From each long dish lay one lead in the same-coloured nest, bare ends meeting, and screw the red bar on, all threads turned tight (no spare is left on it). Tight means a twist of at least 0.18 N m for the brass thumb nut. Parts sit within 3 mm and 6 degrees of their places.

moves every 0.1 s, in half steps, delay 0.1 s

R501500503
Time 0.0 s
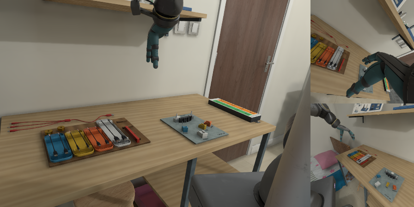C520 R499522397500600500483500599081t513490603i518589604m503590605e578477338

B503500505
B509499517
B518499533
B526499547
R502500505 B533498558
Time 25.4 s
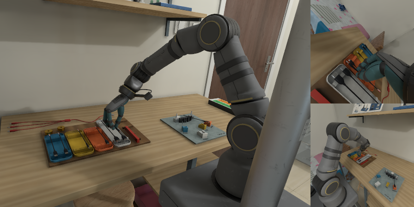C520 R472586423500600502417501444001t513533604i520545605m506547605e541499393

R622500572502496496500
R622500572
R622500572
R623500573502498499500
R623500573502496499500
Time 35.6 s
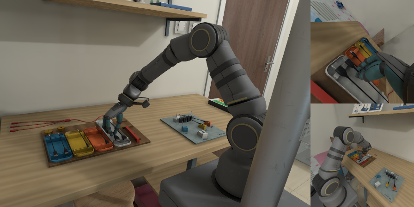C520 R467594426500600500416500446002t513532605i520546605m505546605e536505398

R500460500
R501470502m501500500
hold
hold
Rt500502499
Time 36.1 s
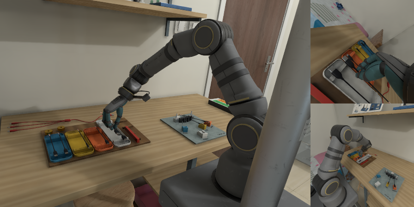C520 R467588426500600500416500446002t513532605i520546605m506546605e537503396

hold
hold
R518490506
R539482514500502500500
R570482527499504498500
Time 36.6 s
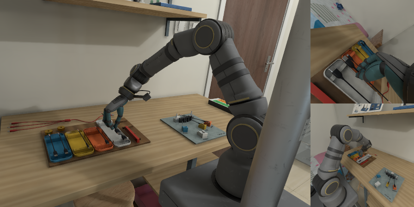C520 R469588426500600500416500446001t513532604i520546605m506546605e538503396

R594488536
R613494543499504498500
R627498550500506497500
R634498552500506497500
R638498551500506497500
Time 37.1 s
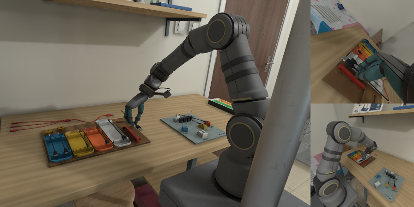C520 R489586433500600500414500449001t513532604i520546605m506546605e546498394

R639500552
R639500552499506498500
R639500552499506498500
R639500552499506496500
R638498551499506496500
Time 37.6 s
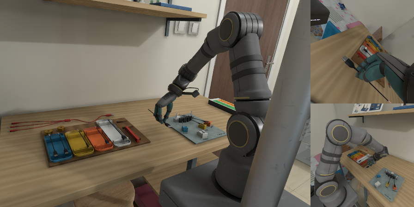C520 R520586444501600499412501453001t513532604i520546605m506546605e555497396

R635500550
R627500547500504497500
R617500545500504497500e518514530
R598502537500504497500
R581508530499504498500
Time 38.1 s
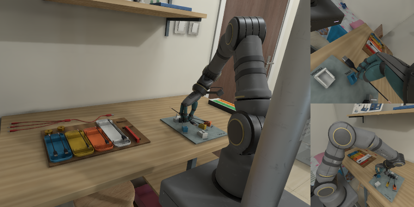C520 R543586453503600499410502456001t513532604i520546605m506546605e560498400

R555516521
R532520512
R514516507
R504510502502502499500
R501504502
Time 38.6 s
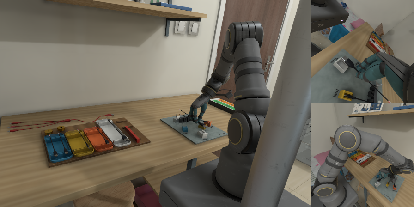C520 R552589456503600499410502457001t513532604i520546605m506546605e562501405

hold
hold
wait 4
R500514500502500496500
R499530498505502490500
R499540498
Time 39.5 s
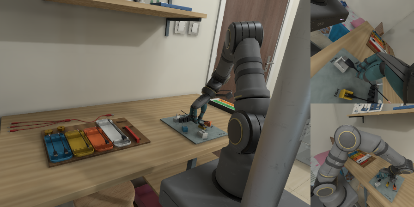C520 R552589456504600499409503458001t513532604i520546605m506546605e562501405

R499538498
R500526500
R500514500502500499500
hold
hold
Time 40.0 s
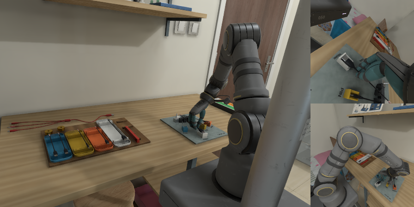C520 R552596456508600501409508459001t513532604i520546605m506546605e561502406

hold
Rt500501500
hold
Rt500499500i500501500m500501500
Rt500499500i500502500m500502500
Rt500498500i500503500m500503500
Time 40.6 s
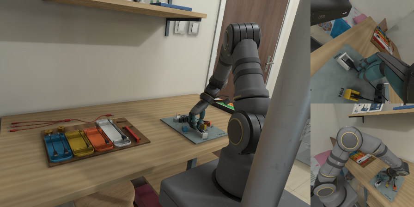C520 R552596456508600502409508459002t512532604i520547605m506547605e561502406

Rt500497500i500503500m500503500
Ri500503500m500503500
hold
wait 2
R500496500
R502484499
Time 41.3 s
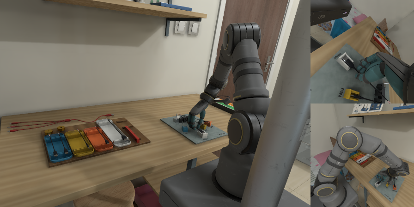C520 R552596456508600502409508459010t512529604i520551605m506551605e561502406

R505474496498500501500
R512474487498502504500
R522480476498502507500
R528490468498502510500
R531496466498502510500
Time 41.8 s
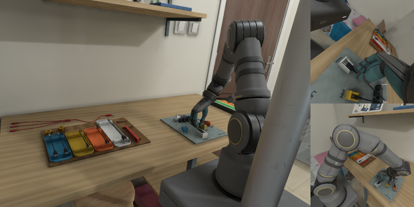C520 R554592453506600501409506459010t512529604i520551605m506551605e562500403

R528506471498502510500
R520512477
R512512487498500504500
hold
R502504499
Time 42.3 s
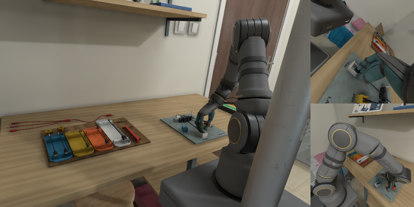C520 R559593448501600500408500460010t512529604i520551605m506551605e564499402

hold
Rm499500500
hold
R500488500
R500464500
R481450493
R449454480500498500500
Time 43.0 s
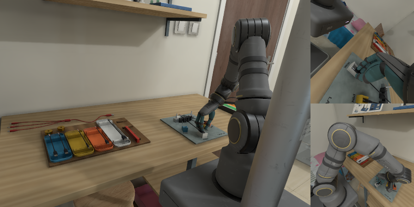C520 R559591448500600500408500460010t512529604i520550605m505551605e565498400

R415468465500496500500
R389484456
R374492448500494500500
R369498446
R365500444498496501500
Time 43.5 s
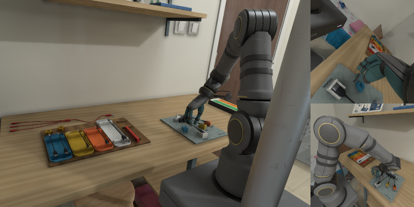C520 R542586442501600500409501458010t512529604i520550605m505551605e562494392

R365500444498496501500
R365500444500496503500
R367498446500496503500
R368500444501496502500
R367498446500496500500
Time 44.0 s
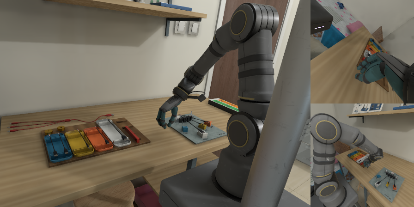C520 R515586431500600500411500455010t512529604i520550605m505551605e558492386

R365500444500496500500
R365500444498496501500
R365498444500496503500
R367498446500496503500
R367498446500496503500
